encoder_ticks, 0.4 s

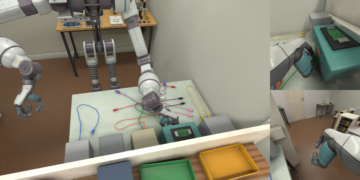R joints 80 78 -92 126 22 -67 133, 608 -394 162, 39 27 -88, 57 -82 0, 8, tips 24 38 133, 26 79 136, 9 54 92. L joints 39 17 -14 85 -18 -90 111, 793 373 34, 47 -2 -89, 7 -100 6, 0, tips 23 -44 133, 29 -70 137, 9 -56 78. Torso joints 536. Base. Camera 1180 28 943, -63 17 -76, 21 98 4
2953,2935,1005,3480,2300,1288,3565,8,24,38,133,26,79,136,9,54,92,2486,2239,1886,3017,1841,1018,3313,0,23,-44,133,29,-70,137,9,-56,78,536,0,0,2048

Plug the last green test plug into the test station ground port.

2953,2935,1005,3479,2300,1288,3565,8,24,38,133,26,79,136,9,54,93,2488,2239,1885,3015,1842,1018,3310,3,22,-40,133,27,-74,137,9,-56,77,536,0,0,2048
